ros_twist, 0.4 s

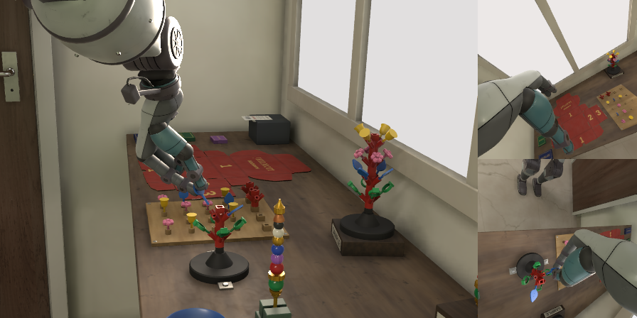R 645 -219 142, 63 -18 -75, -46 69 -55, 0, tips 22 49 152, 25 67 154, 9 56 78. L 611 251 537, 0 0 -100, -100 0 0, 119, tips 22 14 152, 30 -130 154, 6 -130 154. Camera 481 -1182 463, 23 93 -27, 97 -24 2

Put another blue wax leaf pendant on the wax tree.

right_twist: {linear: {x: 0.007, y: -0.003, z: -0.010}, angular: {x: -0.01, y: 0.05, z: 0.02}}
right_gripper: {position: 0.000}
right_thumb: {thumb_x: 0.000, thumb_y: 0.000, thumb_z: 0.000}
right_index: {index_x: 0.000, index_y: 0.000, index_z: 0.000}
right_middle: {middle_x: 0.000, middle_y: 0.000, middle_z: 0.000}
left_twist: {linear: {x: 0.000, y: 0.000, z: 0.000}, angular: {x: 0.00, y: 0.00, z: 0.00}}
left_gripper: {position: 0.119}
left_thumb: {thumb_x: 0.000, thumb_y: 0.000, thumb_z: 0.000}
left_index: {index_x: 0.000, index_y: 0.000, index_z: 0.000}
left_middle: {middle_x: 0.000, middle_y: 0.000, middle_z: 0.000}
